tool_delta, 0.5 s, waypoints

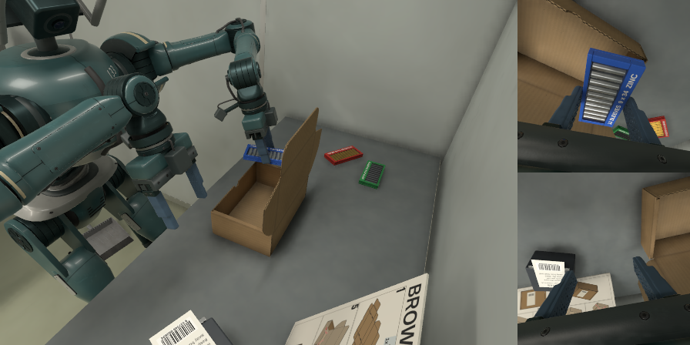R -120 397 418, 31 94 -14, 44 -1 90, 78. L 35 452 685, 29 96 -6, 18 1 98, 56. Base. Camera 596, 2 60 80, 100 -3 0

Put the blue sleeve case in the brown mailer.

R500500500 L516420531509495531494 B500500500
